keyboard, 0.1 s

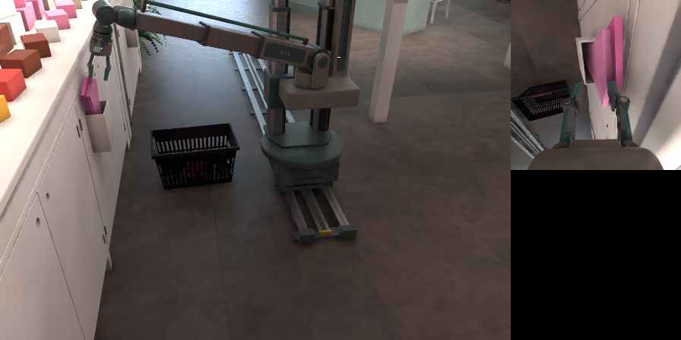R -574 593 1560, -25 97 -4, -95 -26 -16, 40. Base. Camera 1383, 0 54 84, 100 0 0

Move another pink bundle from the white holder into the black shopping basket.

-
